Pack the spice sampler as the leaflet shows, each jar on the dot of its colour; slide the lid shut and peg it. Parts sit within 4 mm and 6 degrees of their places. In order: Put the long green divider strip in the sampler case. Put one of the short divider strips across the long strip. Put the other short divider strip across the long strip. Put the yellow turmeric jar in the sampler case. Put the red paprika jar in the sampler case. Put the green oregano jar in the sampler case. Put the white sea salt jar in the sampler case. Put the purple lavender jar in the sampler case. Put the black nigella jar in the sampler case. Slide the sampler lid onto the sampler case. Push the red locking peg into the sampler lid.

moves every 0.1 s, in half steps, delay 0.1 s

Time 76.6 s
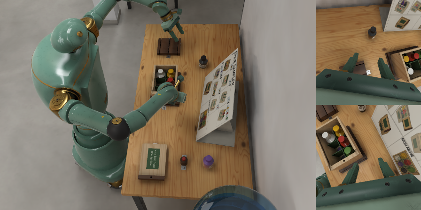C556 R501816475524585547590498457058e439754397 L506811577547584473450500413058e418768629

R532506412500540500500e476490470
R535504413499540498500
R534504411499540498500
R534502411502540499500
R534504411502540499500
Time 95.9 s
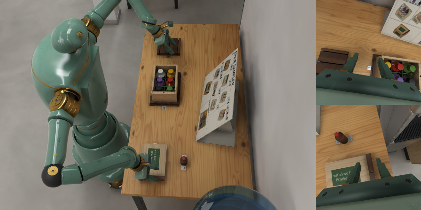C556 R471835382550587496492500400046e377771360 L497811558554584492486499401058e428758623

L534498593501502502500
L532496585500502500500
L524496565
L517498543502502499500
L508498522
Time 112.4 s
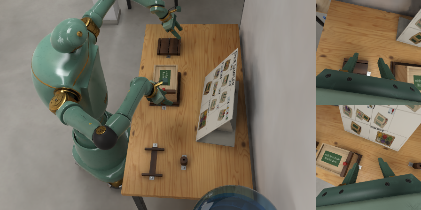C556 R487802466551582525544500410057e429748386 L507811584554584491483500401058e417762629

hold
hold
hold
hold
hold
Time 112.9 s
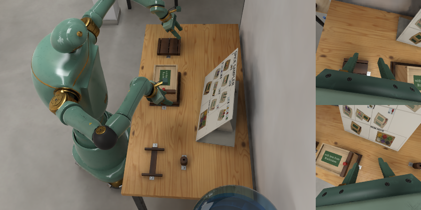C556 R487802466551582525544500410057e429748386 L507811584554584491483500401058e417762629

done
